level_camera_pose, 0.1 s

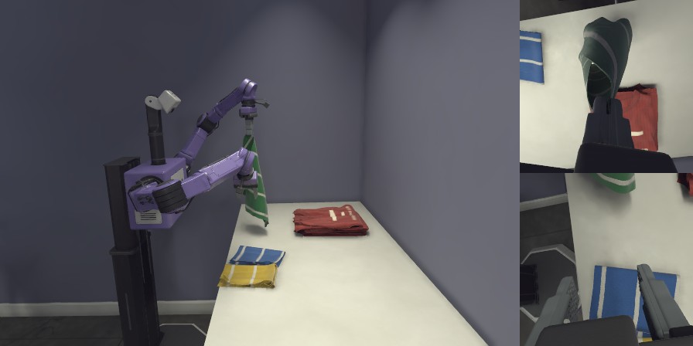R -65 385 1372, 1 82 57, 100 0 -3, 59. L -54 153 1671, 0 100 0, 36 0 93, 2. Base. Camera 1456, -1 21 98, 100 3 0
R484596593501582557600500497059 L486538668500600500536500593002 B500500500

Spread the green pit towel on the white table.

hold
